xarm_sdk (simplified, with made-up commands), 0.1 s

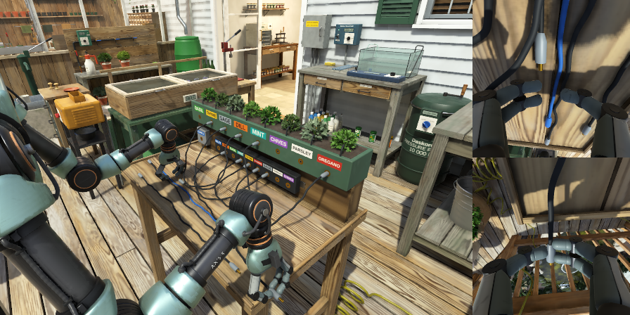R 462 -420 43, 6 -27 -96, 100 1 6, 6, tips 0 -13 130, 12 9 130, -12 10 132. L 554 263 15, 5 20 -98, -100 -4 -6, 24, tips 0 21 129, 12 -21 131, -12 -20 130. Base. Camera 135 -696 629, 56 69 -47, 77 -64 -3
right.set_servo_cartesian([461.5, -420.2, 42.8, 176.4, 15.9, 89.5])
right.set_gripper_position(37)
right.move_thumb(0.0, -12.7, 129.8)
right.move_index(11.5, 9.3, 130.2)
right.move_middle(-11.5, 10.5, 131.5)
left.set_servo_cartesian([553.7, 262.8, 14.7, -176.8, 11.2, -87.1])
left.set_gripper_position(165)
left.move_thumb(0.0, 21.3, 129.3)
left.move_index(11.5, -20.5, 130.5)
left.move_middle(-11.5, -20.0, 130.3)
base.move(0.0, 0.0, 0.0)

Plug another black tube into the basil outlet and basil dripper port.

right.set_servo_cartesian([461.6, -420.6, 42.7, 176.3, 15.9, 89.5])
right.set_gripper_position(0)
right.move_thumb(0.0, 5.5, 117.3)
right.move_index(11.5, -4.5, 121.7)
right.move_middle(-11.5, -6.2, 121.0)
left.set_servo_cartesian([560.7, 240.4, 14.8, -176.6, 11.2, -87.1])
left.move_thumb(0.0, 21.4, 129.3)
left.move_index(11.5, -21.2, 130.6)
left.move_middle(-11.5, -19.9, 130.3)
base.move(0.1, 0.0, 0.0)
